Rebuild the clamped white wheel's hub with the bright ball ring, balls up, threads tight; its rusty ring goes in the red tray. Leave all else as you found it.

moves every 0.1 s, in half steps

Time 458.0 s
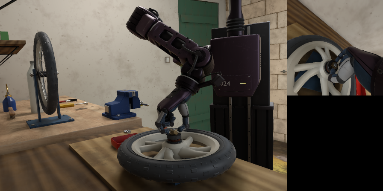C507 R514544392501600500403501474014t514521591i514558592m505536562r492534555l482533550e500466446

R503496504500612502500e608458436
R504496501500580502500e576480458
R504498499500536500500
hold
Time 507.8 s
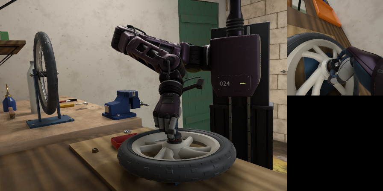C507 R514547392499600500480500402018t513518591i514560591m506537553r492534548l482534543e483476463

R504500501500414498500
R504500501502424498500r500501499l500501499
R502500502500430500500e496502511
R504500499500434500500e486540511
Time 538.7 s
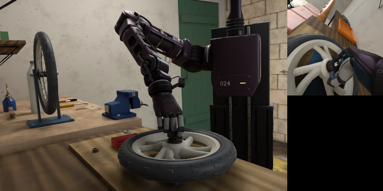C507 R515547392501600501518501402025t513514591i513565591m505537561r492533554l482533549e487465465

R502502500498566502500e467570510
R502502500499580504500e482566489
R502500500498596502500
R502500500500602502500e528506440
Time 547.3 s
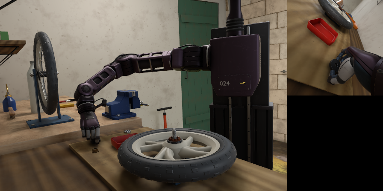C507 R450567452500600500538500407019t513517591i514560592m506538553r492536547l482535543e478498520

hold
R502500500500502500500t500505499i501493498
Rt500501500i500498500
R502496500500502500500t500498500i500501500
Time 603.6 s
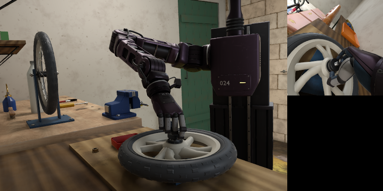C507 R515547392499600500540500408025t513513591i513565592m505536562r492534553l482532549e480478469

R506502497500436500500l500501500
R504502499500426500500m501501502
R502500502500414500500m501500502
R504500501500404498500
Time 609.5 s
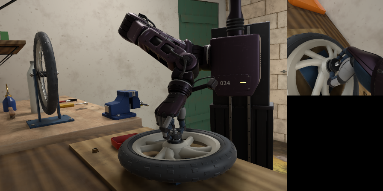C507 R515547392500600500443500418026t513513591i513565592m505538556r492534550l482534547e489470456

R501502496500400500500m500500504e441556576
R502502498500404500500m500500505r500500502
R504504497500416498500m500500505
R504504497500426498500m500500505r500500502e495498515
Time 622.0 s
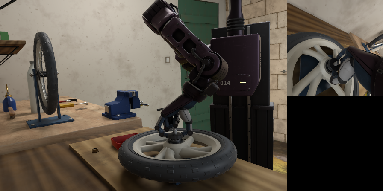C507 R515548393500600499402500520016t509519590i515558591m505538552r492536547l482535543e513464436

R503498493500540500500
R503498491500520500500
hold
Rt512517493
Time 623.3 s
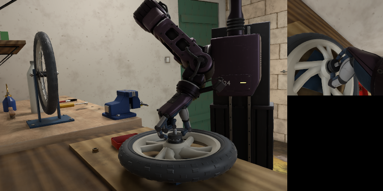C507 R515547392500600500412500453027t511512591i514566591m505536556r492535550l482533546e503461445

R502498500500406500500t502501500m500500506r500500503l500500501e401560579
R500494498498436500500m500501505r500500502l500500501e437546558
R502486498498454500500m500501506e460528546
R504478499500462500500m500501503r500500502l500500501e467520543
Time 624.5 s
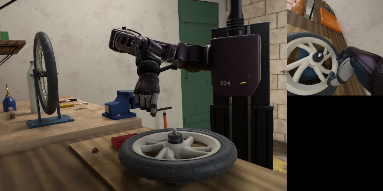C507 R501533401501600499492499400026t513513590i513566591m505537563r492534555l482533550e477475486

R413498557500472502500
R413498557500472502500
R413500557502474502500
R413504557502474502500
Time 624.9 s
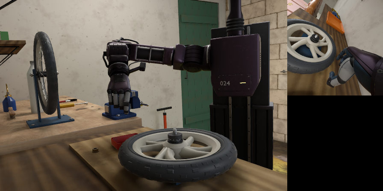C507 R481533413500600500512500401026t513513590i513566591m505537563r492534555l482533550e475483502

R416516554500472502500
R422536551500472502500
R433558543500472502500e499520508
R443574535500474502500
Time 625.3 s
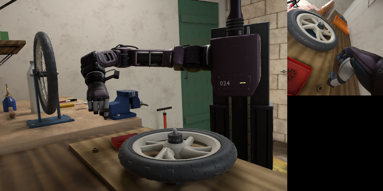C507 R464541424500600499531499405026t513513590i513566591m505537563r492534555l482533550e475489508

R456574528500474502500
R465566523500472502500
R475550517500480502500
R484534511
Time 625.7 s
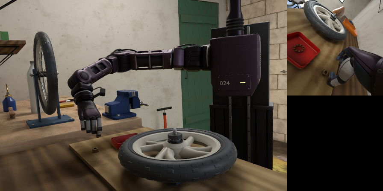C507 R456555429500600499548499412026t513513590i513566591m505537563r492534555l482533550e474494504

R493518507
R498506502
hold
hold
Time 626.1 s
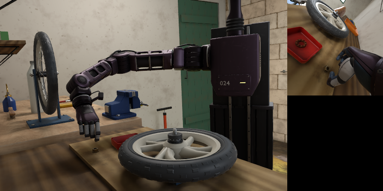C507 R454557430500600500548500412026t513513590i513566591m505537563r492534555l482533550e474495503

R502500500500498500500
hold
hold
R502500502t500501500i500499500
R503510504t501505500i501495500
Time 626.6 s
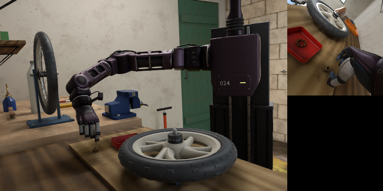C507 R454558430500600500549500413026t513513590i513566591m505537563r492534555l482533550e474495503

R503524504
R503534504
R502536502i500498500
R504528501t500501500
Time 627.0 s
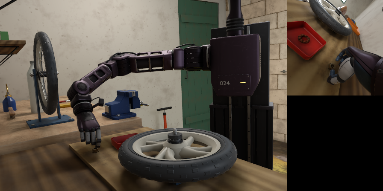C507 R454563431500600500549500413019t514517591i514561591m505537563r492534555l482533550e474497502

R502518500i500495499m500500499
R502510500i499500500m500500499
Ri500501500m500499500
Rm500500501
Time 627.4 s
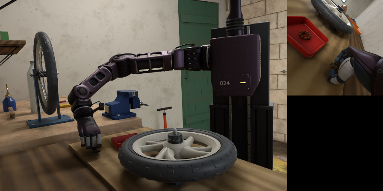C507 R454567430500600500549500413017t514518591i514559591m505537562r492534555l482533550e474498501

hold
R502498502t501506500i501494500
Rt500505500i500499500
Rt500504499i500497499m500500498r500500499l500500499
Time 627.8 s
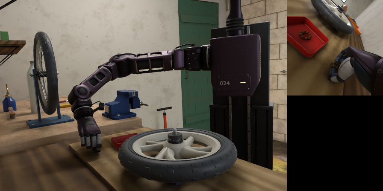C507 R454567431500600500549500413012t514522591i514557591m505537563r492534555l482533550e474498501

Rt500507500i500495500m500500499r500500501l500499500
Rt500501500i500496500l500499500
Rt500501501i500496501m500500501r500500501l500500501
Rt500497500i500499500
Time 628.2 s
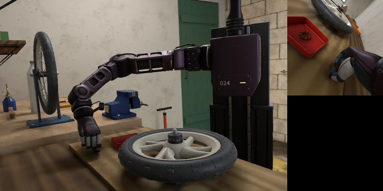C507 R455567431500600500549500413007t514525591i515553592m505537562r492534556l482532550e474498501

Rt500500499i500498499m499500500r500500499l500501499
Rt501503498i501496498m500500497r500500497l500500498
Rt501507497i501493497
Rl501500498
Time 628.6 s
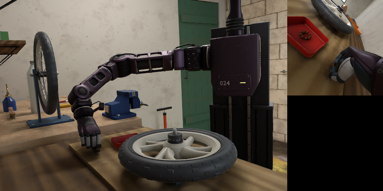C507 R454567431500600500549500413006t515525590i515551591m505537560r492534553l482533549e474498501

R502492500i501494498m500500497r500500498l501500498
R502482500r500500498e498488502
R504474499m500500497r500500498l500500498
R504468499m500500497r500500498l500500498
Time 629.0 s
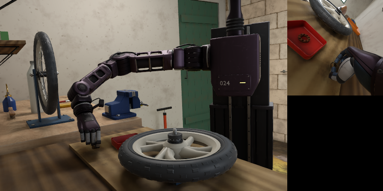C507 R455563431500600500549500413006t515526590i515551591m505537556r492534551l483533546e474496502

R502472502
R502476500i501494497m500500498r499500498l500500498
hold
R502494500
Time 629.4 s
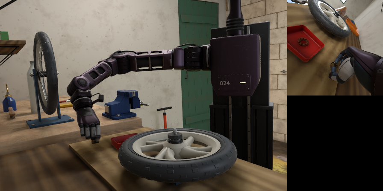C507 R455559431500600500549500413006t515526590i515551591m505537554r491534549l482533544e474495503

Rm500501499r500501498l500501499
hold
hold
R511484494500486500500
R520466488500472500500
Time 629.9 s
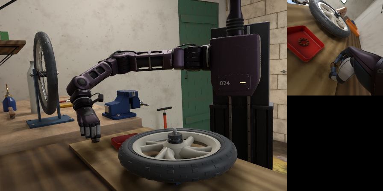C507 R455558430500600500552500415006t515526590i515551591m505538553r492535547l482534543e474495503

R529446482500464500500
R535434479500462500500
R542424474500462500500e501472469
R550420471502464500500e502466465
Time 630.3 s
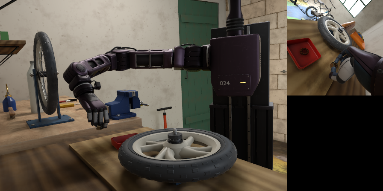C507 R461547427500600499570499429006t515526590i515551591m505538553r492535547l482534543e474491498

R562428462502464500500e502468457
R571446457500464500500e504476453
R578470449500466500500e506482446
R586488446500464500500e509486439
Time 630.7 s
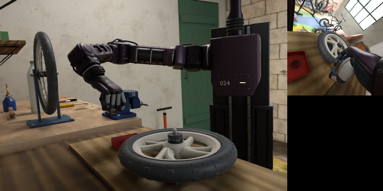C507 R476534417500600500588500453006t515526590i515551591m505538553r492535547l482534543e475485488

R590496445500464500500e512488431
R588498445500466500500
R590500445500464500500
R590500445500464500500
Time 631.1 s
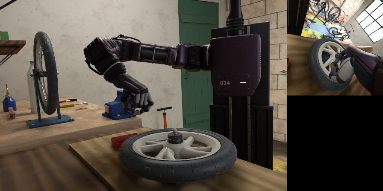C507 R494533405499600500598501478006t515526590i515551591m505538553r492535547l482534543e478483472

R586500448500464498500e532494421
R582502450500464498500
R570508459500464500500e540498428
R555516468498468500500e540492438
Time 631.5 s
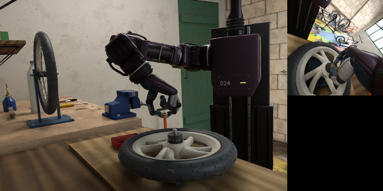C507 R510534395500600501600500502006t515526590i515551591m505538553r492535547l482534543e486483455

R533520480498480500500e527494460
R517520493e511500484
R506514501e501506496
R502504502
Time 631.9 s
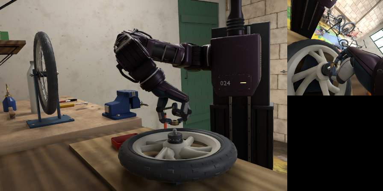C507 R516538392500600500599500514006t515526590i515551591m505538553r492535547l482534543e490482450

R502500500
hold
hold
hold
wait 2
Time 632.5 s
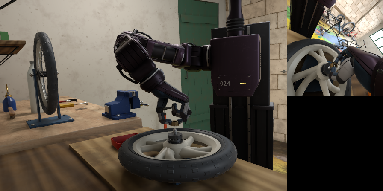C507 R516539392500600500599500514006t515526590i515551591m505538553r492535547l482534543e490482450

hold
R502504502
R502508502
R502510500
R502506500
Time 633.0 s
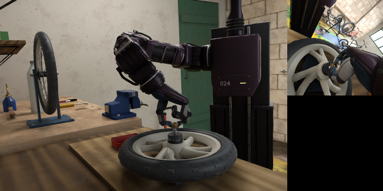C507 R515540392500600500599500514006t515526590i515551591m505538553r492535547l482534543e489483450

R502504502
R502504502
R502506502
hold
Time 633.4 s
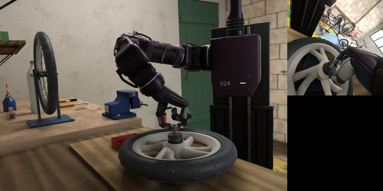C507 R515541392500600500599500514006t515526590i515551591m505538553r492535547l482534543e489484450

R502502502
hold
hold
hold
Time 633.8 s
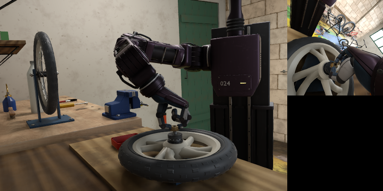C507 R515542392500600500599500514006t515526590i515551591m505538553r492535547l482534543e489484450

R502504502t500507498i502492496r500501499l500501500
R502510502500506500500
R502508500500542500500t500508498i501491496m500500499
R500504500500582502500t501508497r500501500
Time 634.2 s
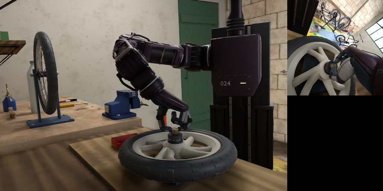C507 R516543392500600500600500501006t514526590i516551591m505538553r492536547l482535543e487485452

R500500500500602500500
R500500500500606500500i502491495e468478571
R500500500498602500500
R500500500498596500500e508424531
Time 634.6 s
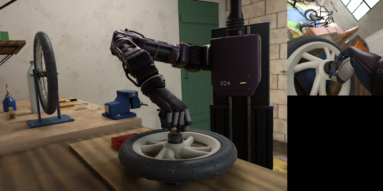C507 R515543391499600500568501427006t514526590i515551591m505538552r492536547l482535543e481479466

R500500502498580498500
R500498502500558498500
R500498502500544500500e536438485
R500498502500542500500e523466492
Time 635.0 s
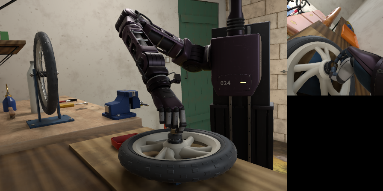C507 R515543392499600500533500405006t514526590i516551591m505538552r492536547l482535543e488462465

R503500504500542500500e504494501
R503502504502556500500e477534510
R503500504500576500500e463566509
R500500502498592500500e472572491
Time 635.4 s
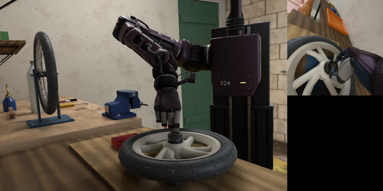C507 R515543392500600500487500401006t514526590i516552591m505538552r492536547l482535543e485467466

R500500502498602500500
R500500502500604500500e531504437
R502500502502606500500e557472424
R503500504502606500500e585446418
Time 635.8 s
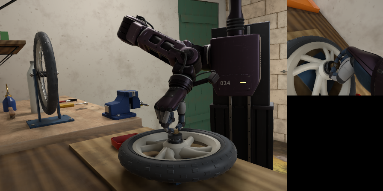C507 R515543392501600500428500430006t514526590i516551591m505538552r492536547l482535543e490470455

R503500504502606502500e605434420
R503498504500606502500e611446427
R503498504500608502500e589478439
R502498502500586500500e556500459
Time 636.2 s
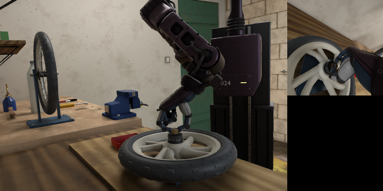C507 R515543392500600500400500509006t514525590i516551591m505538552r492536547l482535543e511460440

R502498502500546500500
hold
hold
R504496501t501507497i501493497
R504496501500490500500t500503499i500497499
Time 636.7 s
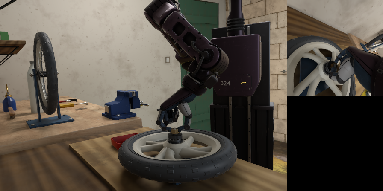C507 R515543392500600500402500521006t514525590i516551591m505538552r492536547l482535543e514460437

R502496502500452500500t500499500i500501500
R500496500500412500500t500497500i500503499e469474540
R500496502500392500500t499495500i500505500e443484555
R502498502500388500500i500504500e407522568
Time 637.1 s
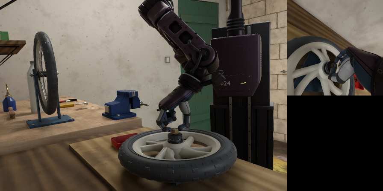C507 R515543392500600500405500468011t514522591i515554591m505538552r492536547l482535543e508457444

R504500499500386498500i500503500e381562583
R502502498500388498500i499502500m500499504r500500503l500499503e383586593
R498500498498388500500m500499507r500499504e407582592
R500498498498390500500t501501500m500499507r500498506l501498503
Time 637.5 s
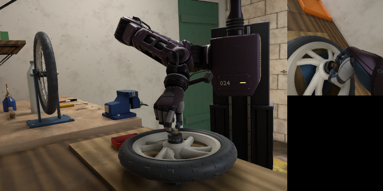C507 R515543392500600501459501409014t513520591i515557591m505537556r492536550l482534545e486471462

R502498500498404498500m500500505r500499503l501499503
R504500499500418498500m500500503l501499503
R502500500500428498500m500500502r500500502l500500502
R500498498498432498500m500500502
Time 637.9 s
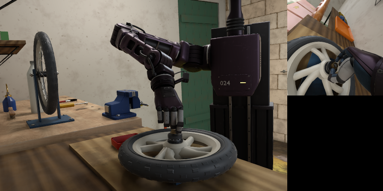C507 R515543392500600501522501402013t514521591i514558591m505536561r492535553l482533549e482473469

R500498498498432500500l500500501
R502498498498430500500r500500501l500500501
R504500499500422500500
R504500499500406500500r500499501
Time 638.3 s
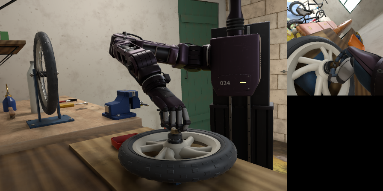C507 R515543391500600500561500421013t514521591i514558591m505536562r492534555l482533550e479483469

R506500499500394500500
R506500501500388500500e531538425
R506498501500412500500
R506498501500456500500
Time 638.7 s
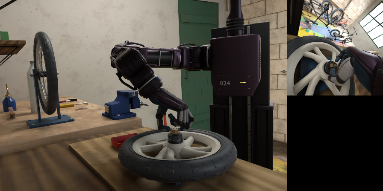C507 R516543391500600500599500489013t514521591i514558591m505536563r492534556l482533550e484491456

hold
hold
hold
Rt500505500i500495500
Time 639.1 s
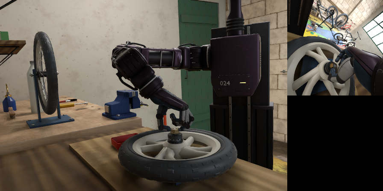C507 R516543392500600500600500495013t514521591i514558591m505536563r492534556l482533550e485492455

R502500500500502500500
R500498500500504500500
Rt500498500i500499500
R504498501500504502500t500500499i500498499m500500499r500500499
